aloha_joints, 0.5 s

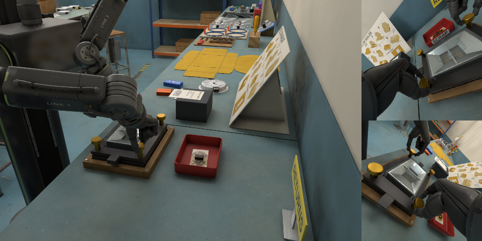R joints 105 36 -112 78 141 -67 -76, 541 -121 76, 0 0 -100, -24 97 0, 12, tips 12 22 105, 13 57 105, 5 37 62, -8 34 55, -18 33 50. L joints 137 2 -123 128 91 -71 145, 381 16 76, 0 0 -100, -87 -49 0, 12, tips 13 -21 104, 13 -56 105, 6 -36 62, -8 -34 55, -18 -33 50. Torso joints 561. Base. Camera 929 -600 473, -43 77 -47, 87 49 -1
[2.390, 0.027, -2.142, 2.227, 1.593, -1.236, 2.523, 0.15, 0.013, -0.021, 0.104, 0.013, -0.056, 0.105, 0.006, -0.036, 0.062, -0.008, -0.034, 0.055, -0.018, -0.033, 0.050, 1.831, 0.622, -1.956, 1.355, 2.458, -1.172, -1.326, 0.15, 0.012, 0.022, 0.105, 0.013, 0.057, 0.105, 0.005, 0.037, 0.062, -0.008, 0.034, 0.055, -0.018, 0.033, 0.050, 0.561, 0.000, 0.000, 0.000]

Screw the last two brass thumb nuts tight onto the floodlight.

[2.344, 0.416, -2.250, 2.416, 1.021, -0.762, 1.704, 0.00, 0.014, -0.037, 0.100, 0.015, -0.043, 0.101, 0.006, -0.036, 0.057, -0.008, -0.033, 0.051, -0.017, -0.033, 0.046, 2.297, 0.578, -2.526, 1.859, 1.937, -0.355, 0.214, 0.00, 0.015, 0.038, 0.100, 0.015, 0.042, 0.101, 0.005, 0.037, 0.056, -0.008, 0.034, 0.051, -0.017, 0.033, 0.047, 0.561, 0.000, 0.000, 0.000]
